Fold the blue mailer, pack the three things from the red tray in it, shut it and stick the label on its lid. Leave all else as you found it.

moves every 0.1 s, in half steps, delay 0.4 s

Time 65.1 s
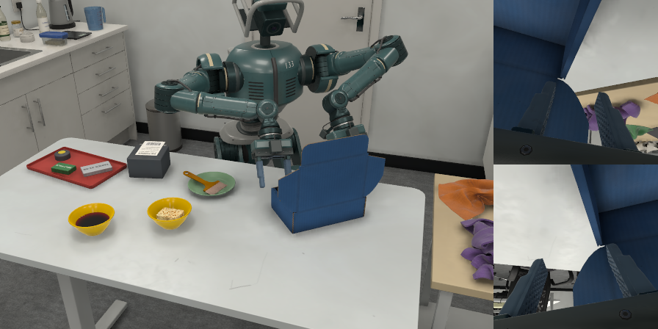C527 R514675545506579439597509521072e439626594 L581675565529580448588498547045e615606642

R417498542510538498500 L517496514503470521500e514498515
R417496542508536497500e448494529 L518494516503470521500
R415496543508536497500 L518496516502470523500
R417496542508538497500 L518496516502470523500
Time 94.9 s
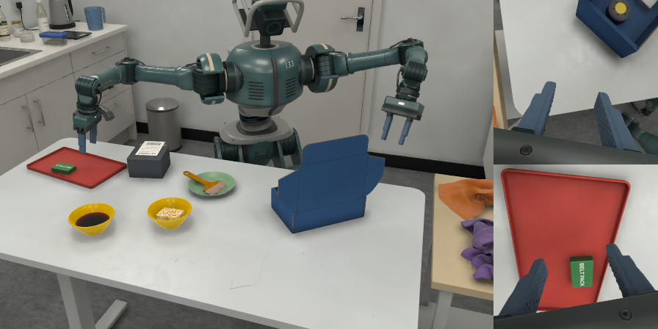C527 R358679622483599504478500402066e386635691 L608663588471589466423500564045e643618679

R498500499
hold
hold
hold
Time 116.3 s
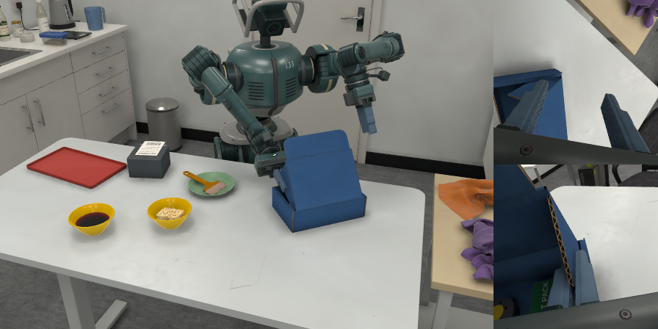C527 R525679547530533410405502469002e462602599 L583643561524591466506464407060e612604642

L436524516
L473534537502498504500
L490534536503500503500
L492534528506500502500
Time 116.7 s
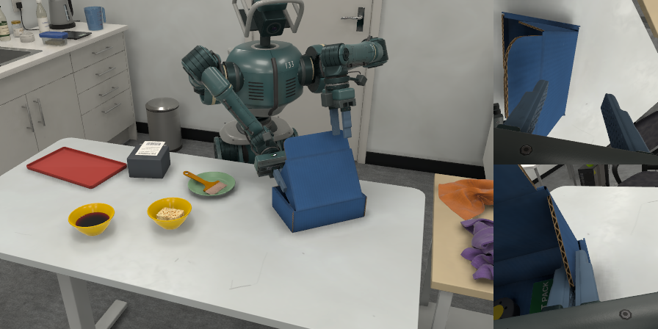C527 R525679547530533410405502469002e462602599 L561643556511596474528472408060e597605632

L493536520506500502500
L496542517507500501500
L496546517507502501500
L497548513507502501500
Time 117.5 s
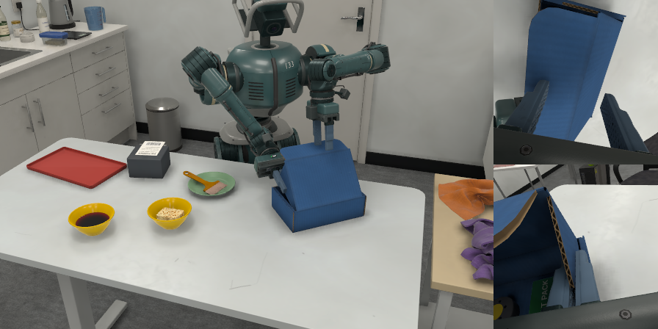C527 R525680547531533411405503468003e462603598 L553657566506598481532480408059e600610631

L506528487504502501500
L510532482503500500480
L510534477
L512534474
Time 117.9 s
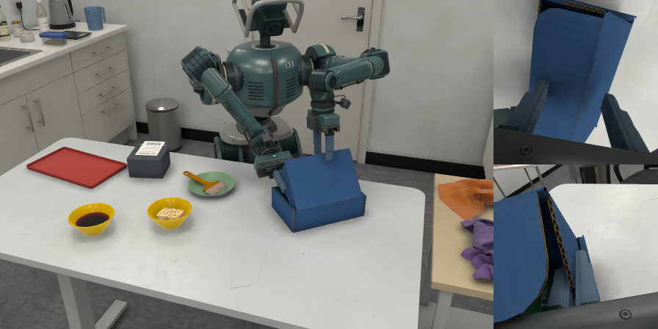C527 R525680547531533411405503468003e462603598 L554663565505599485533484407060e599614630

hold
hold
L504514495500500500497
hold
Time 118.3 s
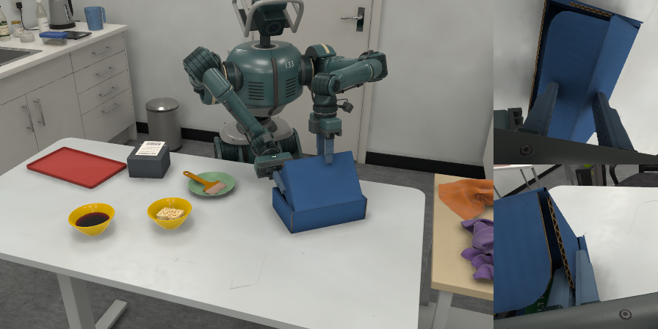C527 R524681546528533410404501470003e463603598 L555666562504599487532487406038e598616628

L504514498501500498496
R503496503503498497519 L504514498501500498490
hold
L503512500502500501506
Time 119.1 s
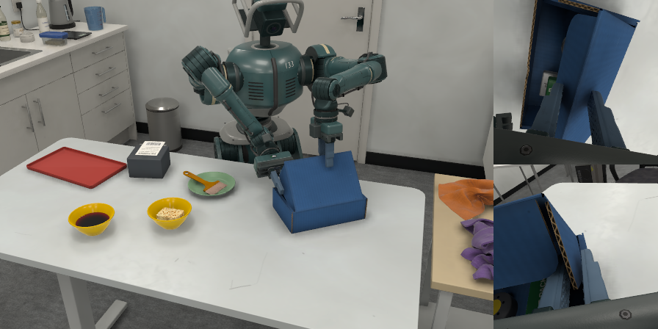C527 R524681547529535411405502470018e463602598 L555667561505599486532485407029e597617628

hold
hold
hold
hold
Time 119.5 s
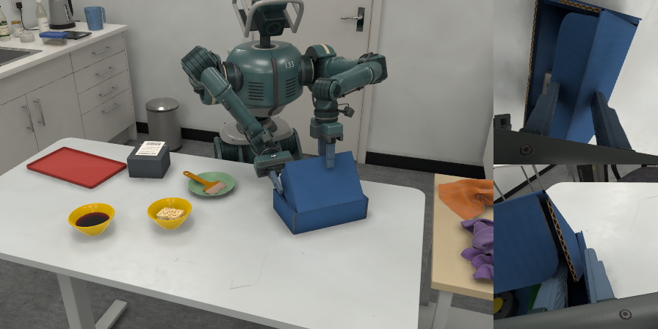C527 R524680547530535411405503470021e462602598 L555668561504599486533486407037e597617628

R492488522510500503500e471486506 L501506498
R482474545520500507500e439476513 L501508498
R479468558525498508500e426476518
R476470556528498508509e422484520 L500512497500502500492
R452478525532500509500e398498523 L501512490500504500500
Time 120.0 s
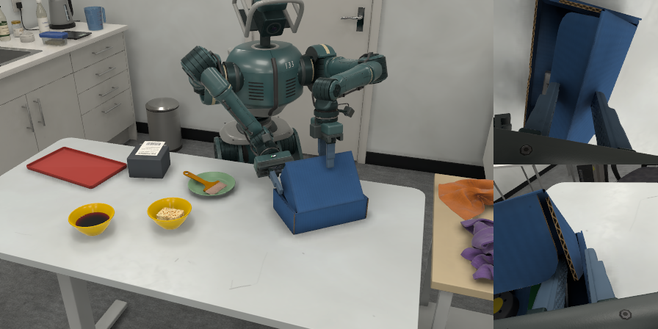C527 R524680547529535411405503470022e462602598 L555668561504599486533486407037e597617628

R423482492533500510521e375514529 L499512483498508499500
R406484472530500508500e366532535 L499512486494506498490
R401482468524500505513e375546540 L497514497490502497490
R405482476518502500500e388558544 L498518509484500494506
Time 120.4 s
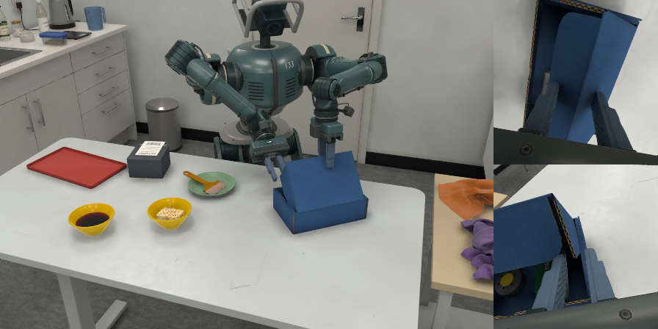C527 R520675558527551419405503470023e448598602 L555668561504599486532485406034e597617628

R438488486e429542531 L498516509485500495500
R476498495e475518510
L501506498
hold
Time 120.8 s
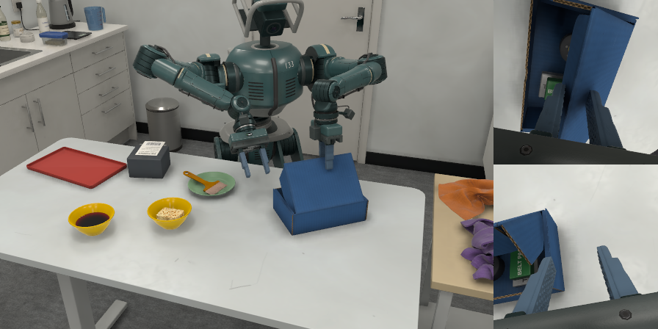C527 R501671554524569432404504471052e422604609 L555669559506598482529481406025e598617628

L500500500
hold
hold
hold
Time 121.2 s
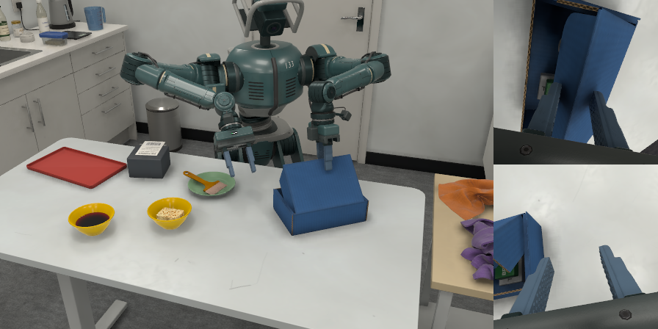C527 R493669553524572434404506472052e412609613 L555670560507597475528474408033e600617629

hold
R479496497503502497500e478514513 L499506502494500498500
R457492498507504492500e452536528 L499514504487500497500
R439492506509510484500e434558543 L497522510480500493500
R433494513510516477500e432564555 L497526513474500491500
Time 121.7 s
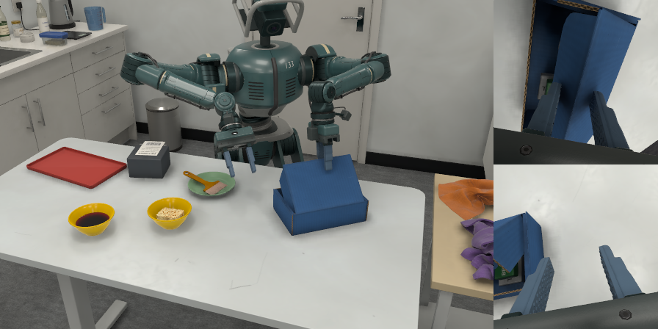C527 R493670553524572434404506472052e413609613 L555670560508597476528475408033e600616629

R439496516508518475500 L497526513472500492500
R452500516507516477500 L492526512477502493500e524550500
R459498517505516476500 L497524510477500493500e532622493
R455498522505518473500 L501526508474498493500
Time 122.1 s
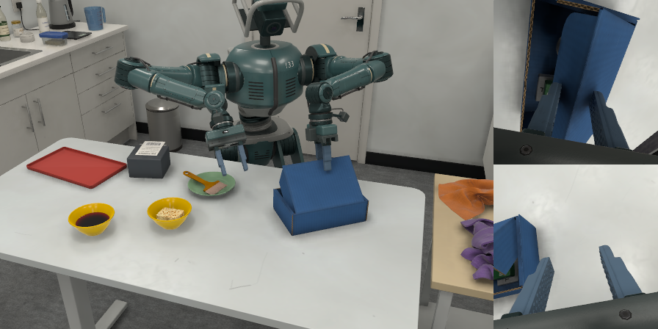C527 R486668553526573436404513475052e404616618 L554672561510594468528466410033e603616630

R448498524506520471500 L505528507470498492500e513640506
R444498525506520471500 L503530505471498491500e505628512
R445500524506520471500 L502528507478498495505e498598514
R445500524506520468500 L502516507502498501500e496546507
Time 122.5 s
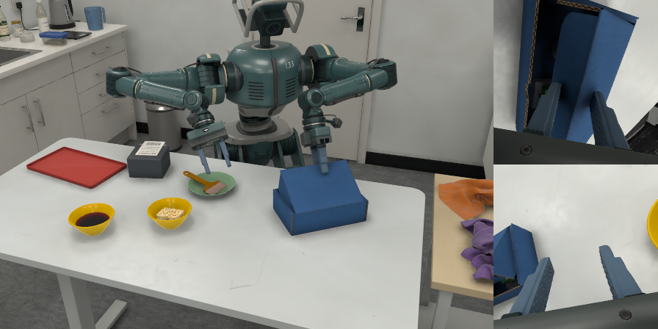C527 R475668557531571436406531488052e393626630 L553677564515586451524448418034e608627631

R445498524506520468500 L501508508525500508506e491512498
R444498523506520468500 L499504510536500510500
R444498523508520470500 L497504510539500510506
R444498523508520470500 L495506512539500510500
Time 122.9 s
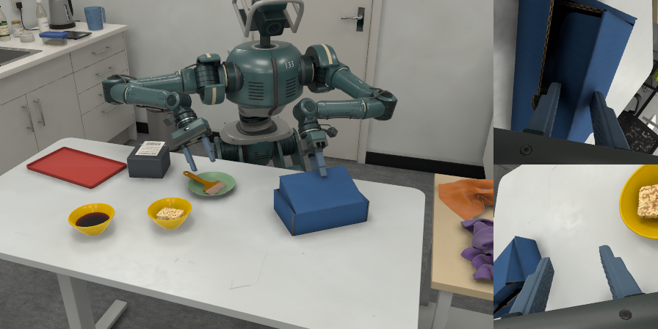C527 R463667562536566434414551503052e385638646 L553682566520573435521432430038e609651632

R442498524506520471500 L495506512538500511505
R442498524506522471500e517552570 L497508513535500512500
R442498524508522470500 L497510513535502512505
R444498523506520468500 L495514512535502512500
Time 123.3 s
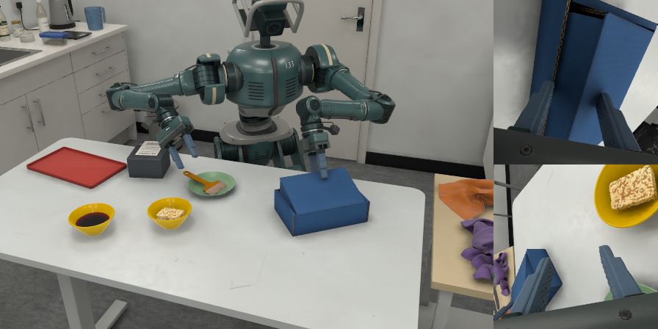C527 R451667568542560432430569518052e383650663 L552683568515587452525450417051e607652631

R444498523506520468500 L497516510533500510500
R444498523506520471500e525536548 L496518507530500508500
R449498519507518474500 L499520504525500508500
R471498512503510484500 L499520502515500505500
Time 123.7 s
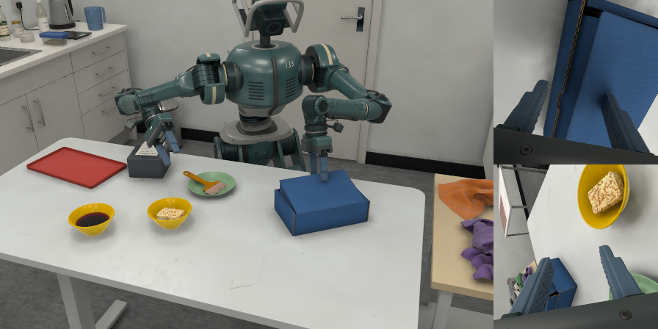C527 R439666573543554428451581531052e387661678 L552684570507597476528475407062e603651629

R492500503 L500518500
L500512500
L505498497500502500468
L520466486500504500500e507464495
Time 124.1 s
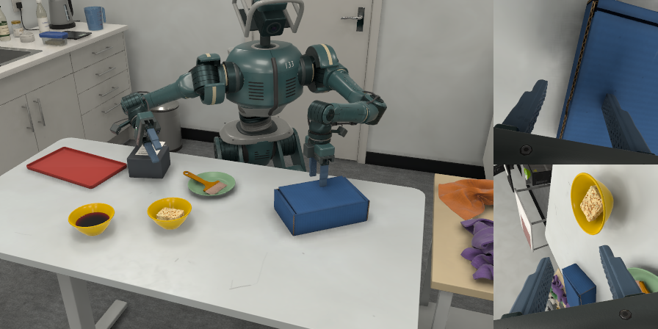C527 R427666578544547424474588540052e392668688 L551688572500600498529498404062e599651627

L538440477500510500500e517436496
L560446483500520500500e533440507
L575470496500530500500e547466519
L581482501499534502500e550480522
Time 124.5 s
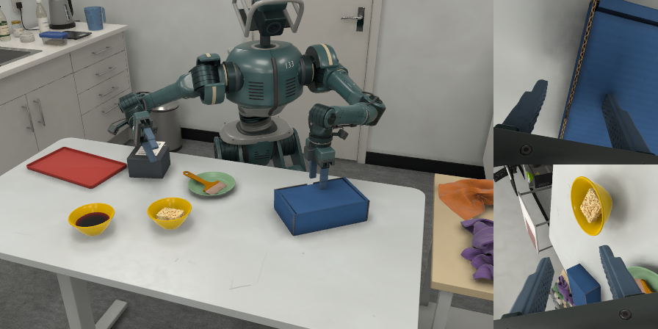C527 R426666578544547423477588540052e392668689 L551689572500600500529500404058e598652627

L580488503498536499500
L577488503498536499500
L578486504500534500500
L580488503500534500500
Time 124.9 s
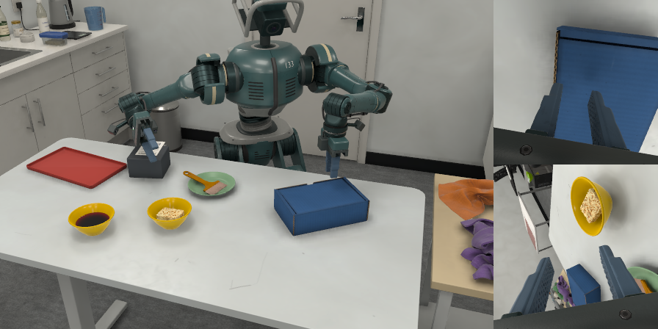C527 R426666578544547423477588540052e392668689 L563679569500600500516500401030e604641628

L580488503500536500500
L578488504498536499500
L578486504498534499500
L580486503500534500500
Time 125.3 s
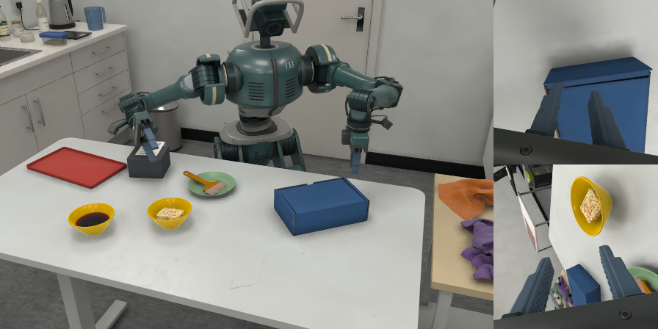C527 R426666578544547423477588540052e392669689 L580676570500600500490500401030e614639634

L578488501500536500500
L580488503500536500500
L568490503498530499500
L540494503498518499500
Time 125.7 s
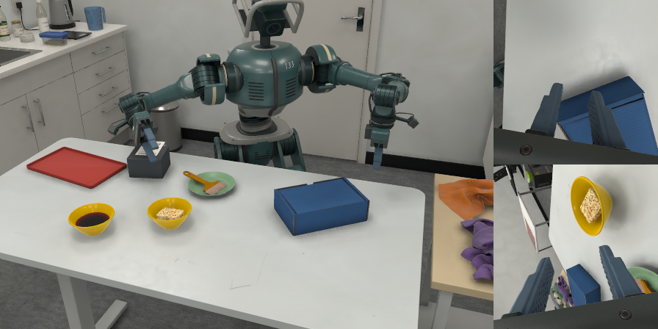C527 R426666578544547423477588540052e392669689 L597674570500600500465500406030e621637639

hold
L500500500500500500500
L498500499
hold
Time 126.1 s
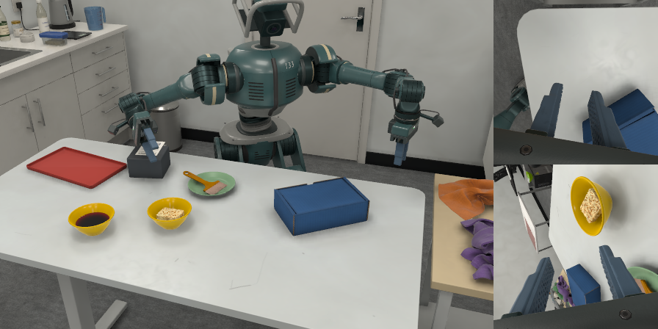C527 R426666578544547423477588540052e392669689 L613671571500600500443500418030e625635643

hold
L500500500 B500501499
B499504491
B498508479
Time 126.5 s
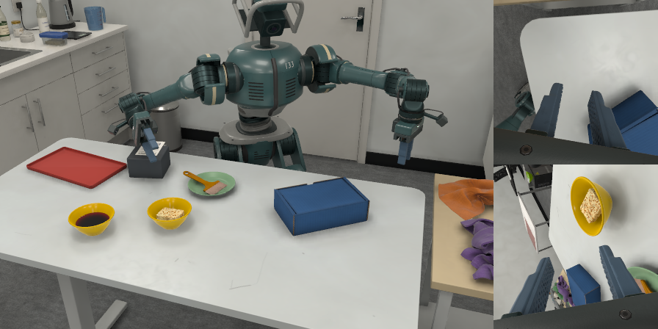C527 R426666578544547423477588540052e392669689 L614671571500600500441500419030e625635643

B498514466
B497520454
B497524443
B496528434
B496530429
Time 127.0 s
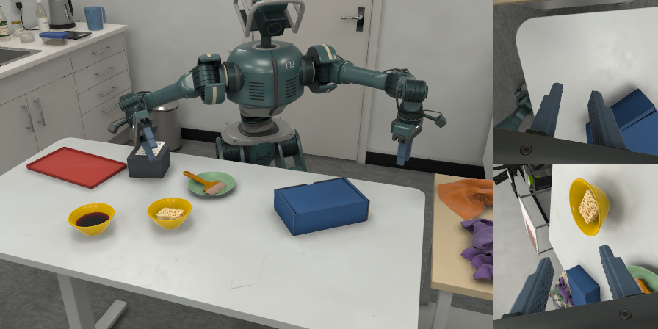C527 R424666581542547422478588541052e393669693 L612671569500600500439500421030e625635641

B496532425
B497533423
B497533423
R500500500 B496531426
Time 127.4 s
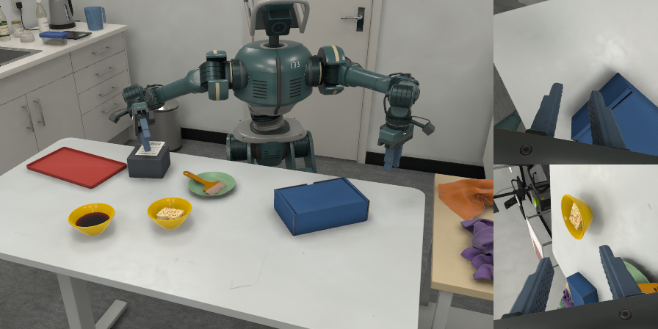C527 R416666600529547416485588544052e404669716 L600671558500600500427500432030e624635627

B496529431
B497525440
B497521449
B498517460
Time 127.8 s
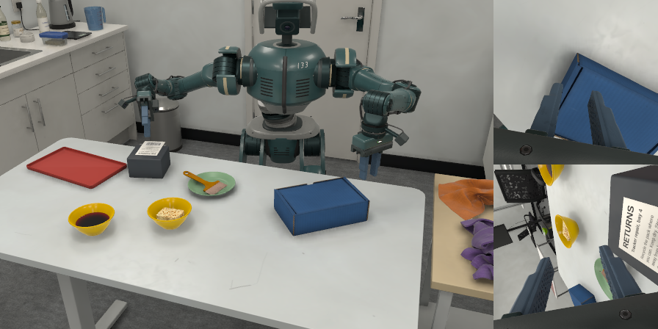C527 R411666629509547412495588546052e424669744 L580671546500600500413500450030e619635608

B498512472
B499506486
hold
hold
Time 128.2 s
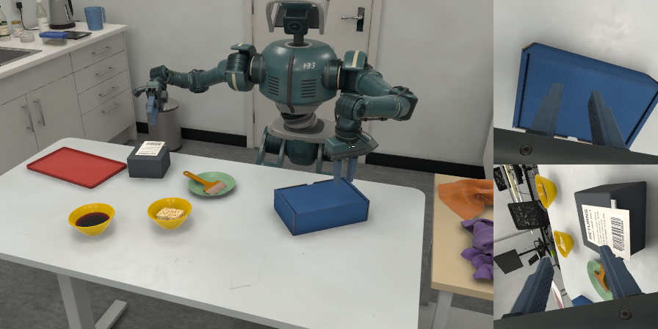C527 R411666652493547412503588547052e445669763 L562671540500600500406500467030e611635594

hold
hold
R500506497
R493536483
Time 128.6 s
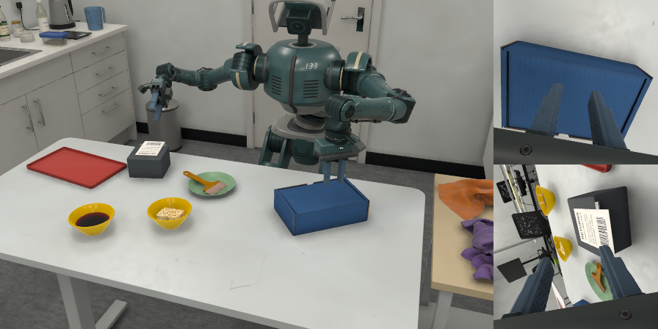C527 R412666659488547412506588546052e452669768 L557671539500600500404500472030e609635590

R488568468e489504488
R489574461e485506484
R489562461500500500500e479502482
R493544462e474496481
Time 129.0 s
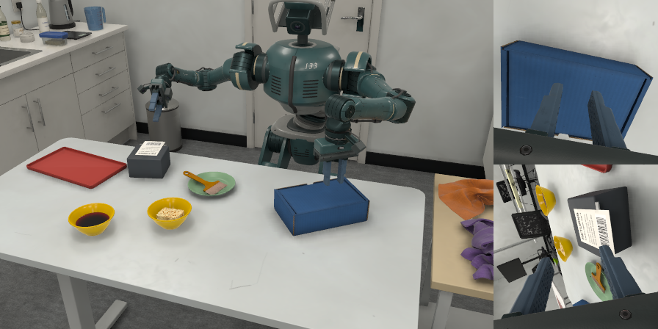C527 R411666659489547412506588546052e452669768 L557671539500600500404500472030e609635590

R495526466e475494483
R499510480
R500504494
R500500500
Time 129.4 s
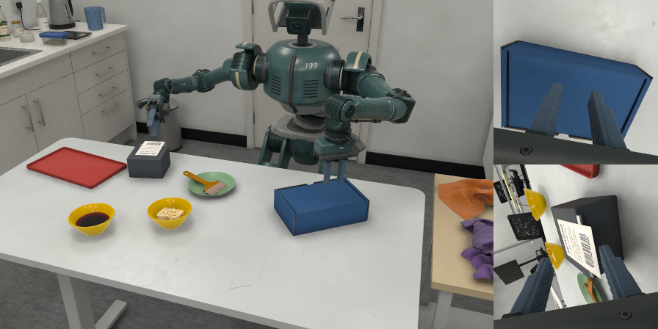C527 R409680651489547412506588546052e449669765 L557671539500600500404500472030e609635590

R500500500500500500460
R500500500500500500460
R500500500500500500460
R500500500500500500460
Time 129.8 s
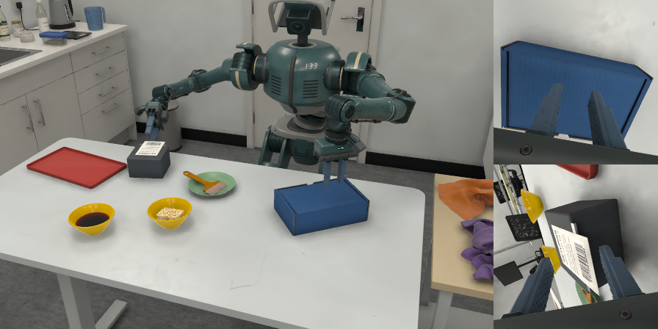C527 R408684647489547412506588546052e445668763 L557671539500600500404500472030e609635590

R500500500500500500467
hold
hold
hold
